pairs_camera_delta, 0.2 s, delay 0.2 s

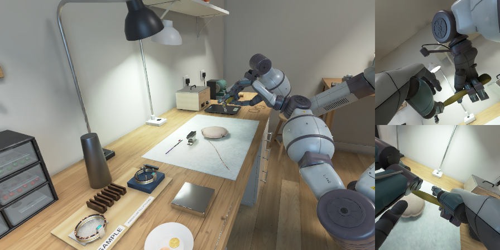R 247 -80 1026, 4 98 20, -87 -7 50, 0, tips 83 119 97, 33 54 71, 7 54 66. L 225 -128 902, -81 23 54, 38 91 19, 30, tips 21 -33 153, 34 -83 155, 9 -83 154. Base. Camera 426, -6 -93 -38

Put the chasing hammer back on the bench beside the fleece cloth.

R: position x=+0 y=-1 z=+0 rotation rx=-0.2 ry=+0.0 rz=+0.1 thumb thumb_x=+1 thumb_y=-1 thumb_z=+1 index index_x=+0 index_y=+2 index_z=-1 middle middle_x=+0 middle_y=+2 middle_z=+0 | L: position x=-32 y=+13 z=+24 rotation rx=+0.1 ry=+0.1 rz=+0.0 grip=+1 thumb thumb_x=+0 thumb_y=+0 thumb_z=+0 index index_x=+0 index_y=+0 index_z=+0 middle middle_x=+0 middle_y=+0 middle_z=+0 | base forward=+0 left=+0 turn_left=+0.0
